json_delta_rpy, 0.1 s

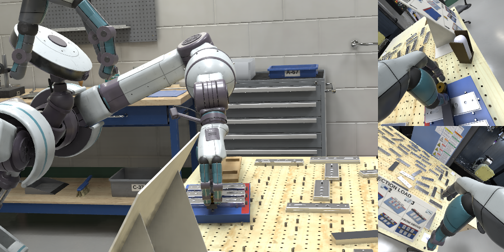R 561 -809 444, 0 0 -100, 100 0 0, 119, tips 21 -14 152, 30 130 154, 6 130 155. L 658 -237 70, 0 1 -100, -26 96 1, 36, tips 22 -29 153, 34 -86 154, 9 -86 154. Camera 944 -1650 521, -22 96 -19, 97 22 -6

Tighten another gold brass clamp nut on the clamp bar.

{"right": {"position": {"x": -0.1, "y": -0.1, "z": 0.0}}, "left": {"position": {"x": -0.5, "y": 0.2, "z": 0.0}, "rotation": {"roll": -0.1, "pitch": 0.0, "yaw": 6.6}, "grip": 0.31}}
